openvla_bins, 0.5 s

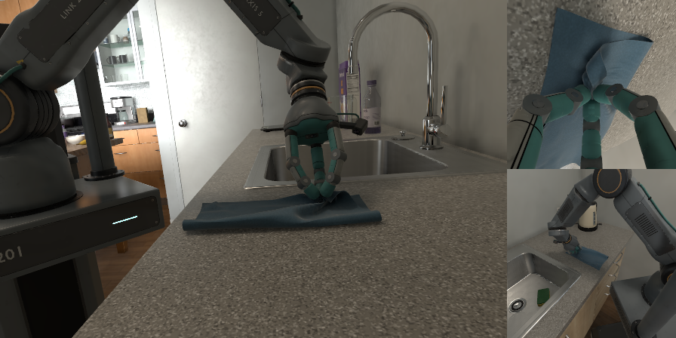R 100 29 501, 4 92 -38, -29 -36 -89, 3, tips 0 -9 147, 8 6 148, -8 4 148. Camera 1083, -9 -97 -21

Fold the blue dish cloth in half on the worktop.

132 126 130 115 128 132 6 128 128 128 128 128 128 128 128 128
